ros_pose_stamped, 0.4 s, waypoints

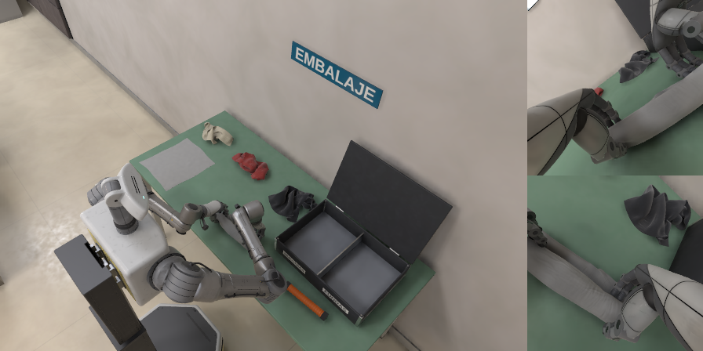R 525 -46 39, -55 -1 -84, 84 2 -55, 51, tips 13 17 134, 25 84 135, 7 84 135, -12 85 131. L 518 145 31, 27 1 -96, -96 -2 -27, 33, tips 14 -24 135, 25 -72 136, 6 -74 137, -11 -64 132. Base. Camera -128 -791 1603, 47 47 -75, 73 -69 2
right_pose: {position: {x: 0.5249, y: -0.0464, z: 0.0389}, orientation: {x: -0.668, y: -0.687, z: 0.204, w: 0.199}}
right_gripper: {position: 0.0507}
right_thumb: {thumb_x: 0.0131, thumb_y: 0.0175, thumb_z: 0.1342}
right_index: {index_x: 0.0248, index_y: 0.0844, index_z: 0.1354}
right_middle: {middle_x: 0.0065, middle_y: 0.0843, middle_z: 0.1355}
right_ring: {ring_x: -0.0118, ring_y: 0.0850, ring_z: 0.1311}
left_pose: {position: {x: 0.5179, y: 0.1450, z: 0.0312}, orientation: {x: -0.708, y: 0.693, z: -0.094, w: 0.096}}
left_gripper: {position: 0.0325}
left_thumb: {thumb_x: 0.0142, thumb_y: -0.0240, thumb_z: 0.1346}
left_index: {index_x: 0.0255, index_y: -0.0716, index_z: 0.1360}
left_middle: {middle_x: 0.0062, middle_y: -0.0739, middle_z: 0.1365}
left_ring: {ring_x: -0.0112, ring_y: -0.0637, ring_z: 0.1315}
base: {forward: 0.0000, left: 0.0000, turn_left: 0.000}

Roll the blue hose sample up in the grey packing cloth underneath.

right_pose: {position: {x: 0.5269, y: -0.0460, z: 0.0374}, orientation: {x: -0.681, y: -0.700, z: 0.155, w: 0.151}}
right_gripper: {position: 0.0564}
right_thumb: {thumb_x: 0.0126, thumb_y: 0.0145, thumb_z: 0.1342}
right_index: {index_x: 0.0249, index_y: 0.0866, index_z: 0.1354}
right_middle: {middle_x: 0.0065, middle_y: 0.0864, middle_z: 0.1355}
right_ring: {ring_x: -0.0117, ring_y: 0.0873, ring_z: 0.1317}
left_pose: {position: {x: 0.5219, y: 0.1456, z: 0.0337}, orientation: {x: -0.714, y: 0.699, z: -0.036, w: 0.036}}
left_gripper: {position: 0.0166}
left_thumb: {thumb_x: 0.0170, thumb_y: -0.0513, thumb_z: 0.1274}
left_index: {index_x: 0.0235, index_y: -0.0562, index_z: 0.1313}
left_middle: {middle_x: 0.0058, middle_y: -0.0626, middle_z: 0.1329}
left_ring: {ring_x: -0.0112, ring_y: -0.0636, ring_z: 0.1315}
base: {forward: -0.0001, left: 0.0000, turn_left: 0.000}
